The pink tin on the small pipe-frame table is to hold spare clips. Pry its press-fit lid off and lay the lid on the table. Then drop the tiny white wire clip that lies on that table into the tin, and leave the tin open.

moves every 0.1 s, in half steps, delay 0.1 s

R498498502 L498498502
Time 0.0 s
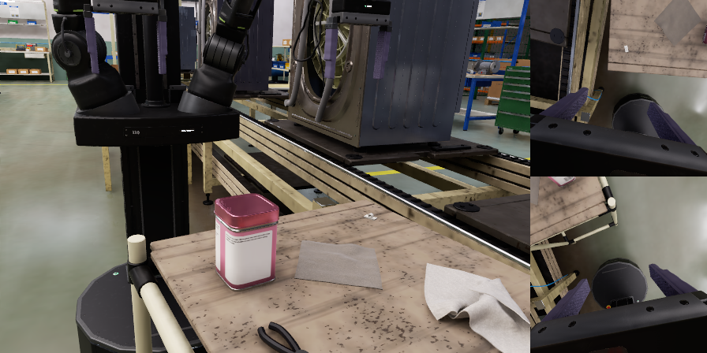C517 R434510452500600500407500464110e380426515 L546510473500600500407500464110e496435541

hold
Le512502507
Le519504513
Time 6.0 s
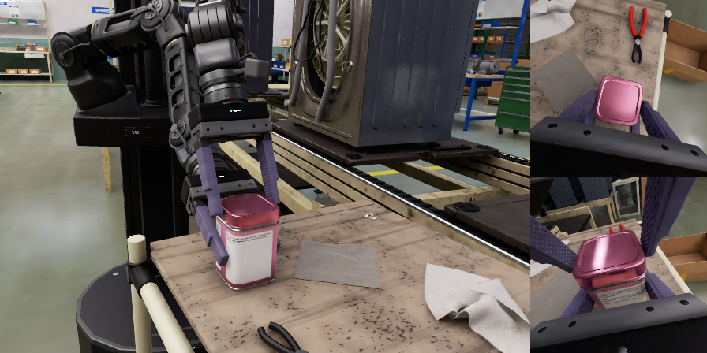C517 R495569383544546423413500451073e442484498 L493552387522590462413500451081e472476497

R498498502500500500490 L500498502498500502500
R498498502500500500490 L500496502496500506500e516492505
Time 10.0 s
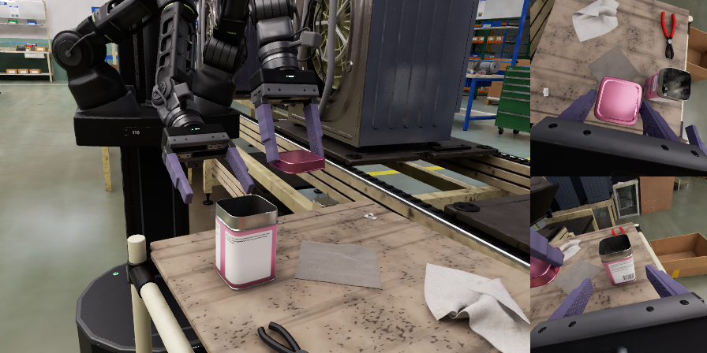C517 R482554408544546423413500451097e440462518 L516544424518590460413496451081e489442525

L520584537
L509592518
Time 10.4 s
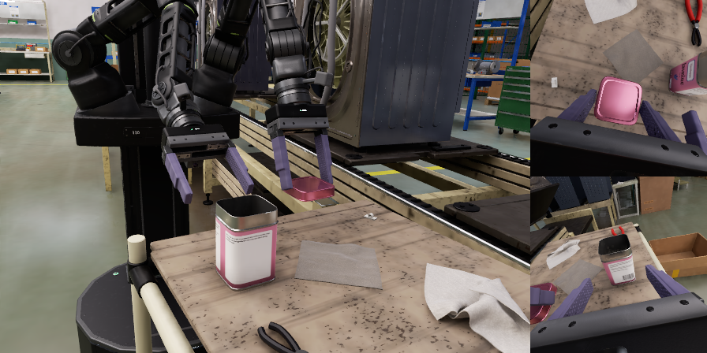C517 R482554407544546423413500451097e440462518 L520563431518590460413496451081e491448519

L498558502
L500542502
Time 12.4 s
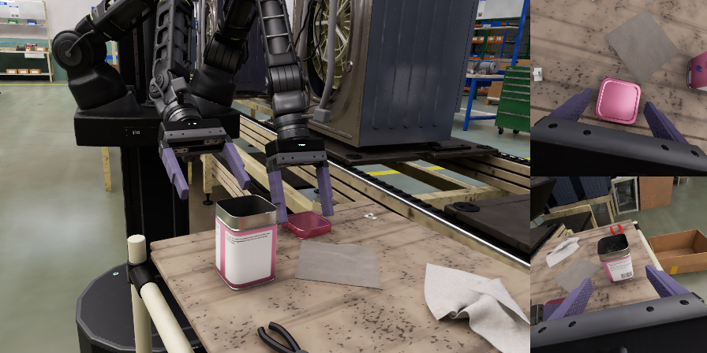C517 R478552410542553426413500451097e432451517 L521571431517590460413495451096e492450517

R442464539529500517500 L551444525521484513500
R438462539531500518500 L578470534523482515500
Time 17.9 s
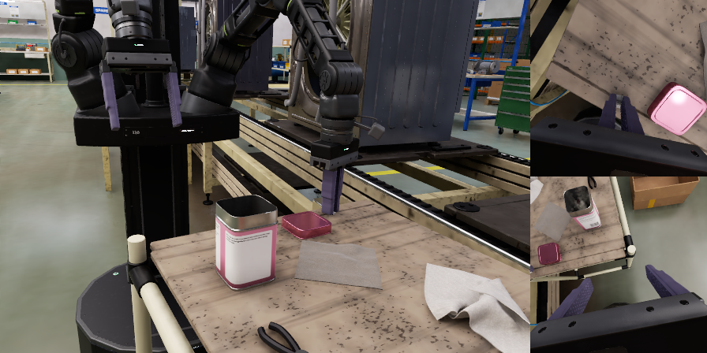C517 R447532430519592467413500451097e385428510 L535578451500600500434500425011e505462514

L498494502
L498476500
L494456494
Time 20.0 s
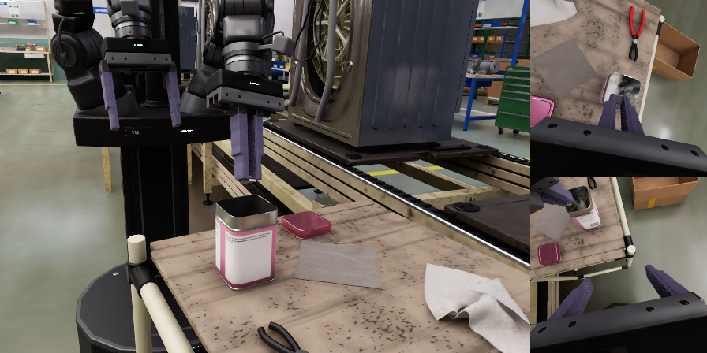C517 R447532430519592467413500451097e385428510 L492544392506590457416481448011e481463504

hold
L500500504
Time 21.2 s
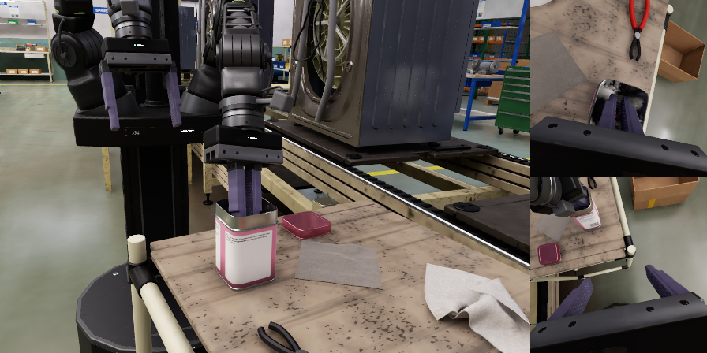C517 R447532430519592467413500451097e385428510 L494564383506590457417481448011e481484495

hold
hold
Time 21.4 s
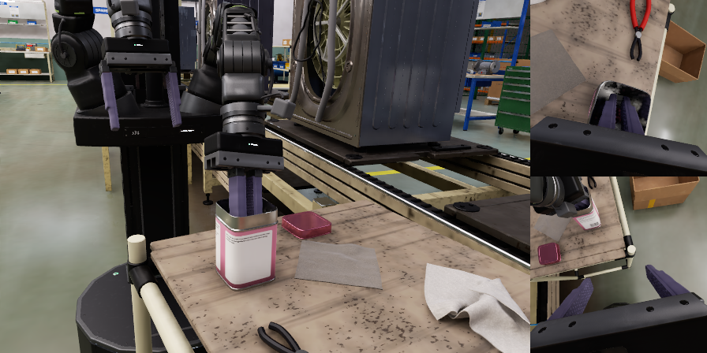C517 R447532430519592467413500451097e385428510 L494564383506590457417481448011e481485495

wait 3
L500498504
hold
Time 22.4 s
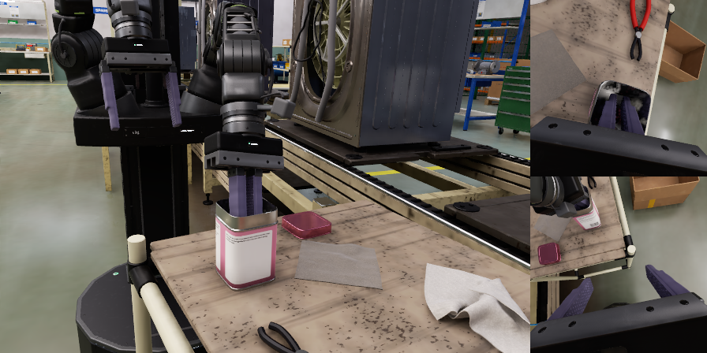C517 R447532430519592467413500451097e385428510 L494564383506590457417481448011e481485495

hold
hold
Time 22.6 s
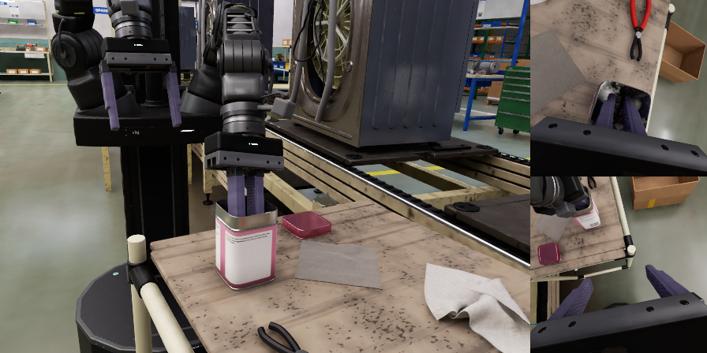C517 R447532430519592467413500451097e385428510 L494564383506590457417481448021e481485495

hold
L500488508
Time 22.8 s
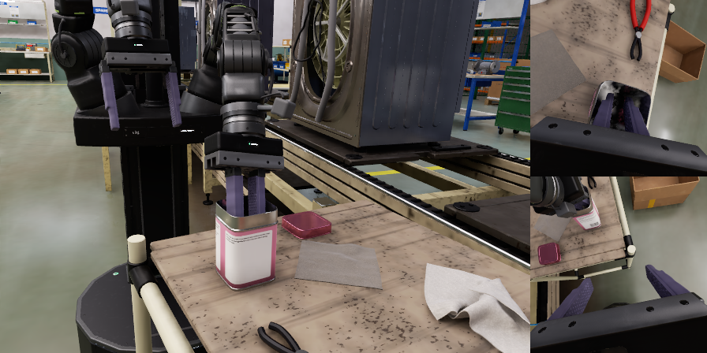C517 R447532430519592467413500451097e385428510 L494564383506590457417481448021e481485495

L497470518
L495448526
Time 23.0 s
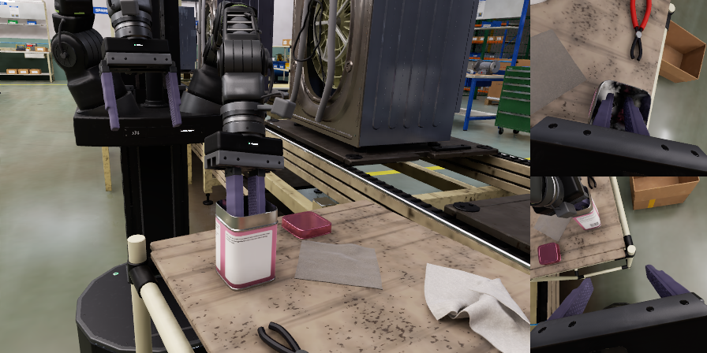C517 R447532430519592467413500451097e385428510 L494561384506590457416481448021e481480496

L494432534
L494424538
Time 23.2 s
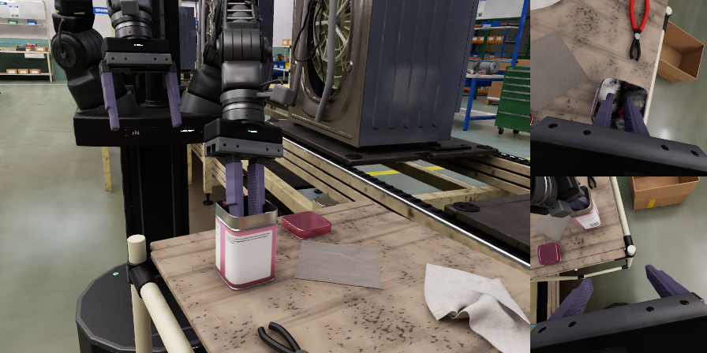C517 R447532430519592467413500451097e385428510 L493554388506590456416481448021e481471500

L494426538500500500500
L495444530
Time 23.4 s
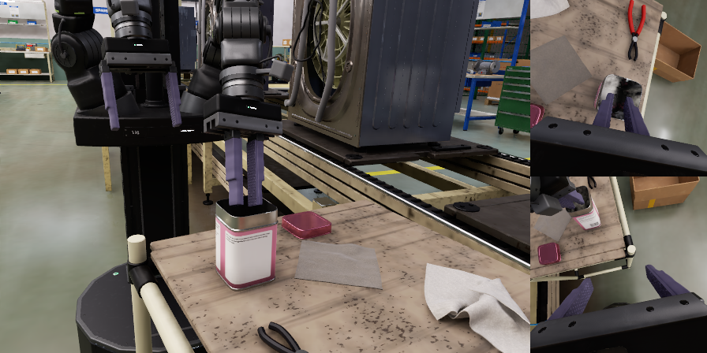C517 R447532430519592467413500451097e385428510 L493547391506590456416481449021e482463504

L499474516
L500494504
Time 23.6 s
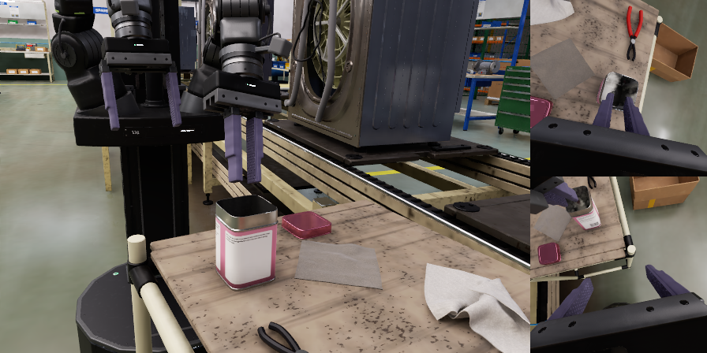C517 R447532430519592467413500451097e385428510 L492542394506590456416481449021e482460506

hold
hold
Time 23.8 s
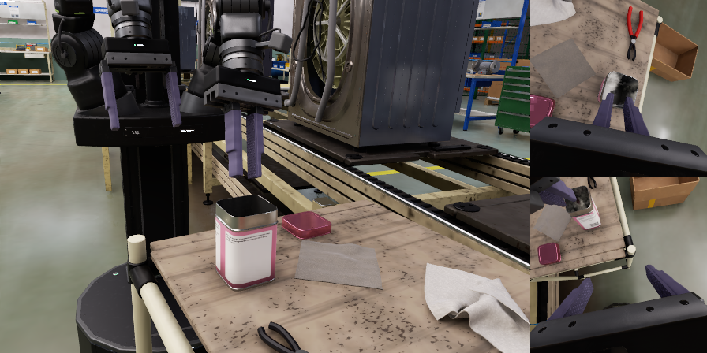C517 R447532430519592467413500451097e385428510 L492542394506590457416481449021e482460505

L523488523500500500540
L548478544500500500540
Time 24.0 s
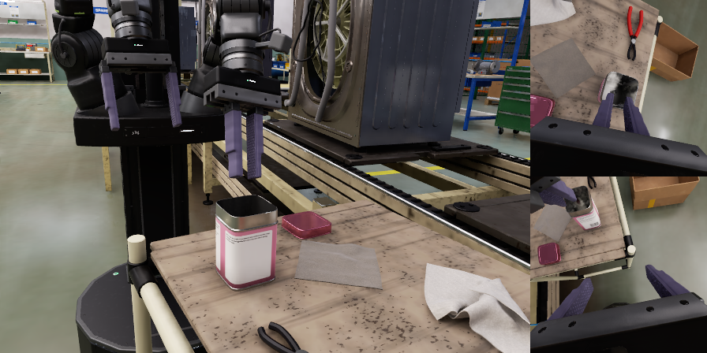C517 R447532430519592467413500451097e385428510 L493542394506590457416481449021e483459507

L563470555500500500540
L565468559500500500540
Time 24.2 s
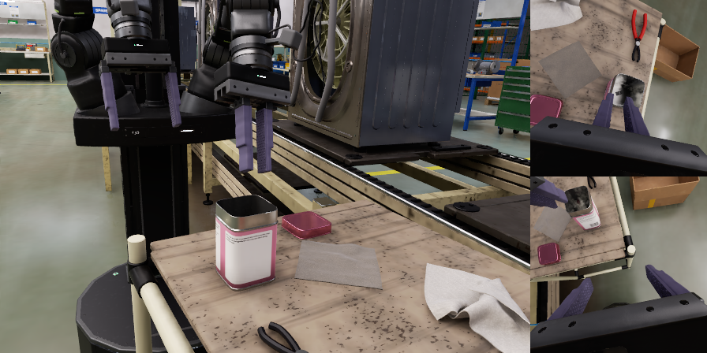C517 R447532430519592467413500451097e385428510 L499539400506590456416481449021e487453512

L565470557500500500540
R500498502 L559472553500500500540
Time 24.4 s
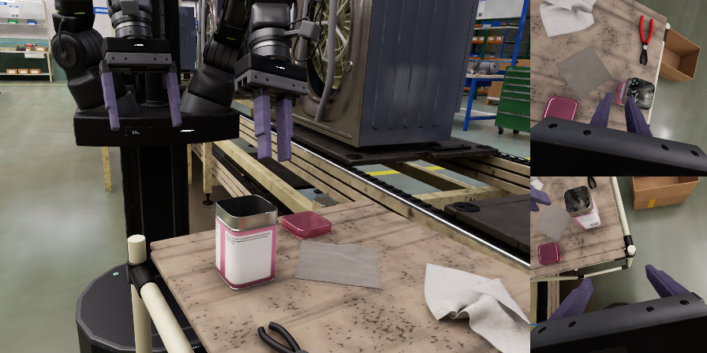C517 R447532430519592467413500451097e385428510 L509535407506590456417480449040e491449517

L548478544502500500540
L534482534
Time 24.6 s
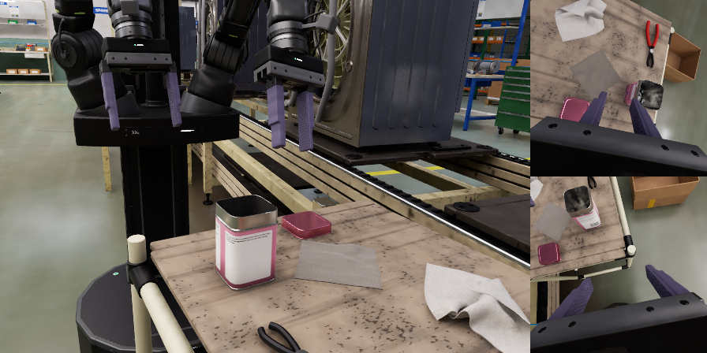C517 R447532430519592467413500451097e385428510 L514533411506590456417480449053e494446522

L517490517
L504496506
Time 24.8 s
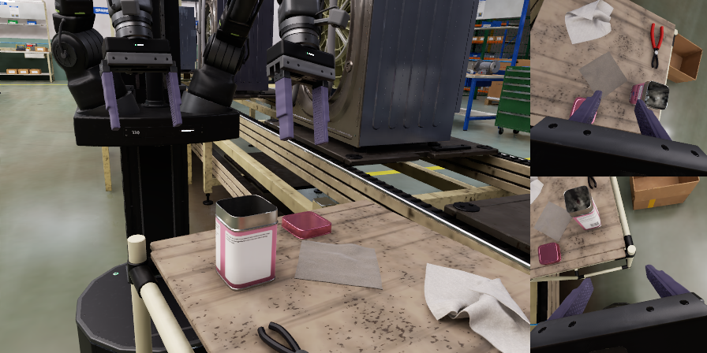C517 R447532430519592467413500451097e386428510 L517531414506590456417481448071e495446523

hold
hold
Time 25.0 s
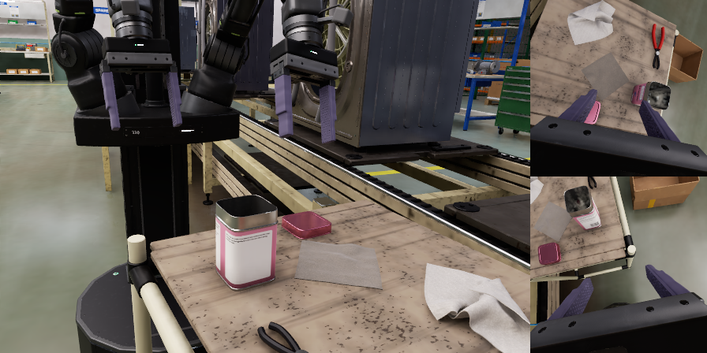C517 R447532430519592467413500451097e386428510 L517532414506590457417481448080e495446523

hold
hold
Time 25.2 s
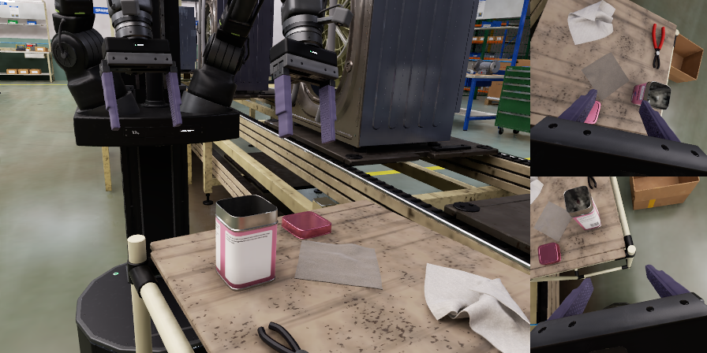C517 R447532430519592467413500451097e386428510 L517531414506590457417481448080e495446523

hold
hold
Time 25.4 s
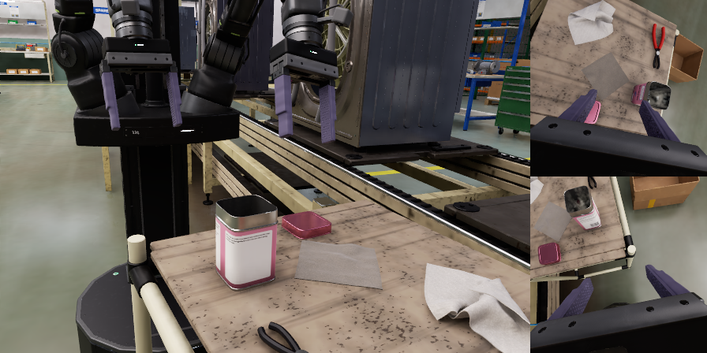C517 R447532430519592467413500451097e386428510 L517531414506590457417481448080e495446523

hold
hold
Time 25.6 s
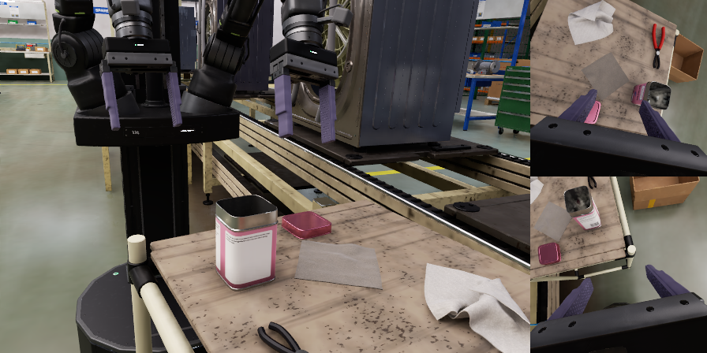C517 R447532430519592467413500451097e386428510 L517531414506590457417481448080e495446523

hold
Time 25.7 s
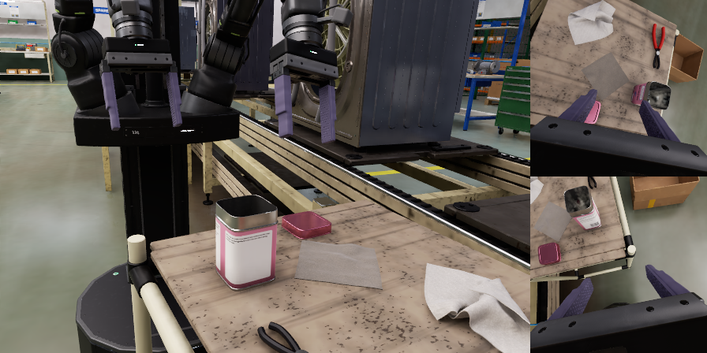C517 R447532430519592467413500451097e386428510 L517531414506590457417481448080e495446523

hold
L500498502
done
